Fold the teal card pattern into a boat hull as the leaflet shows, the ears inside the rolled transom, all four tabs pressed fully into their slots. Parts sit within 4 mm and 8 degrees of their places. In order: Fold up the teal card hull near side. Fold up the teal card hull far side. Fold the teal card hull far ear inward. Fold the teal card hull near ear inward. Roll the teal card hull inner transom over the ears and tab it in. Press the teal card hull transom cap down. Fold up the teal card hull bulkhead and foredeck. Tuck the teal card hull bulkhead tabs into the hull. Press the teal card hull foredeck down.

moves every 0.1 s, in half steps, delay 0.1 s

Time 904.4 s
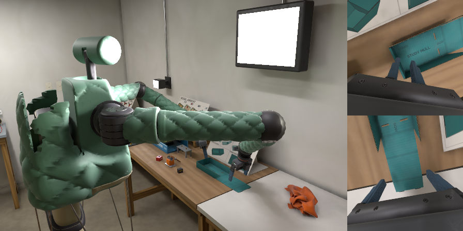C516 R588699593490598517586499552109e578576476 L548694661523597492486495401024e431586714

R517546472470500482500e500530557 L507500487494534486500e503522497
R507536487482500487500e500542540 L506500489494534486500
R501512493493500496500 L504500487491534486500
L503500486491534486500
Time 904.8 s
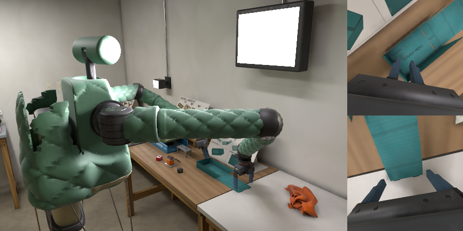C516 R591706587500600501586500552109e578579481 L550695659529594483464494407024e429588715

R497496497 L504496484494534486497
L501500484494536486500
L503500486493536484500
L504502487491534486500
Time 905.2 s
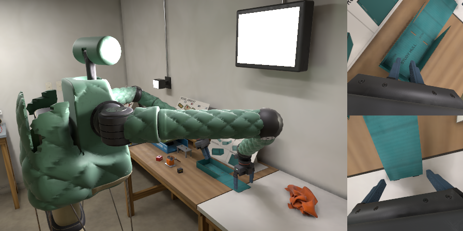C516 R591706587500600500585500552109e578579482 L551695656532589468437495423021e424595715

L504504487493534487500
L503508486494534486500
L503518486494532486500
L500548489496522490500e521556482
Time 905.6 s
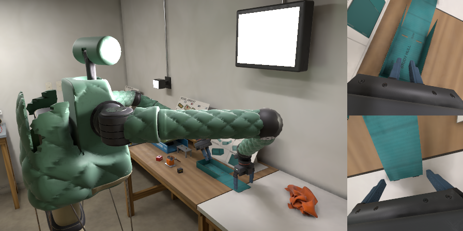C516 R592706587500600500585500552109e578579482 L552697654531584455419499441021e423603715

L499572493497510494500e528558477
L499560496499504499500
L500534497
L499512499
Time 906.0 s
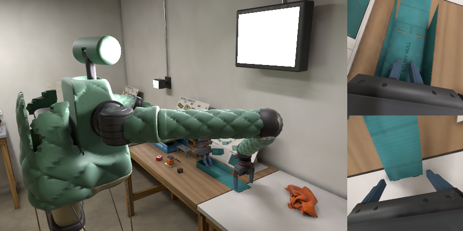C516 R592706587500600500585500552109e578579482 L552709653530582451415500448021e425610712

hold
hold
hold
hold
